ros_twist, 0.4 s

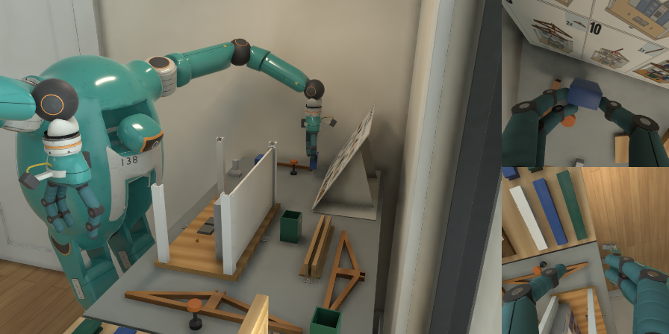R 319 -350 208, 0 0 -100, -100 -1 0, 57, tips 0 -37 145, 12 37 146, -12 37 146. L 407 587 78, 1 0 -100, 45 -90 1, 32, tips 0 25 144, 12 -30 147, -12 -18 144. Base. Camera 944 -795 584, -47 81 -35, 87 49 -1

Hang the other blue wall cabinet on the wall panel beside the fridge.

right_twist: {linear: {x: 0.000, y: 0.000, z: 0.000}, angular: {x: 0.00, y: 0.00, z: 0.00}}
right_gripper: {position: 0.057}
right_thumb: {thumb_x: 0.000, thumb_y: 0.000, thumb_z: 0.000}
right_index: {index_x: 0.000, index_y: 0.000, index_z: 0.000}
right_middle: {middle_x: 0.000, middle_y: 0.000, middle_z: 0.000}
left_twist: {linear: {x: 0.002, y: -0.094, z: 0.218}, angular: {x: 0.02, y: 0.00, z: -0.02}}
left_gripper: {position: 0.018}
left_thumb: {thumb_x: 0.000, thumb_y: 0.012, thumb_z: 0.007}
left_index: {index_x: 0.000, index_y: -0.011, index_z: 0.005}
left_middle: {middle_x: 0.000, middle_y: -0.009, middle_z: 0.003}
cmd_vel: {linear: {x: 0.000, y: 0.000}, angular: {z: 0.000}}
